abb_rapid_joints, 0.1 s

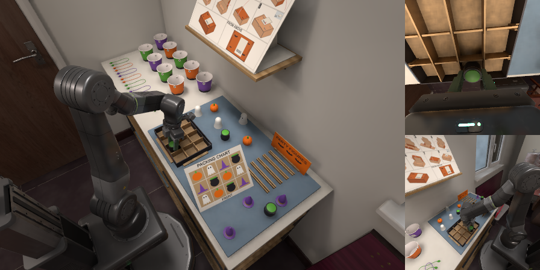R joints -35 24 103 6 62 31, 372 163 67, -17 0 -98, 0 -100 0, 41. Torso joints 373. Base. Camera 184 -447 883, 31 55 -78, 84 -54 -4
MoveAbsJ [-34.5,23.5,103.0,6.3,62.0,31.1], vmax, fine, tool0;
g_MoveTo 40.8;
Set_torso [372.7];
Set_base [0.0,0.0,0.0];

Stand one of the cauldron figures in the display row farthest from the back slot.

MoveAbsJ [-34.6,23.9,103.3,6.3,61.3,31.1], vmax, fine, tool0;
g_MoveTo 55.8;
